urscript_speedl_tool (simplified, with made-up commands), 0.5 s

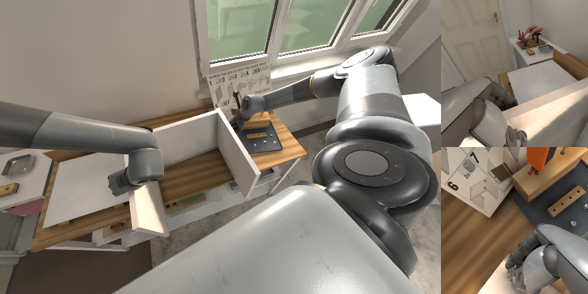R 19 608 527, -79 59 -16, 48 77 42, 0, tips 16 43 121, 24 53 125, 6 52 125, -14 58 120. L -300 500 218, -13 90 41, 92 -4 39, 29, tips 17 -26 123, 26 -71 125, 6 -72 124, -15 -73 121. Base. Head -29 55. Camera 1515, 0 82 57, 100 0 0

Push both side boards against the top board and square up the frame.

right: speedl(in_tool([0.000, 0.000, 0.000, 0.00, 0.00, 0.00]), a=5)
right: rq_move(254)
right: set_thumb([0.000, 0.000, 0.000])
right: set_index([0.000, 0.000, 0.000])
right: set_middle([0.000, 0.000, 0.000])
right: set_ring([0.000, 0.003, 0.000])
left: speedl(in_tool([0.000, 0.000, 0.001, 0.00, 0.00, 0.00]), a=5)
left: rq_move(211)
left: set_thumb([0.001, -0.020, 0.000])
left: set_index([-0.001, 0.022, -0.001])
left: set_middle([0.000, 0.020, -0.001])
left: set_ring([0.002, 0.019, 0.000])
set_base([0.000, 0.000, 0.000])
set_head([0.00, 0.00])
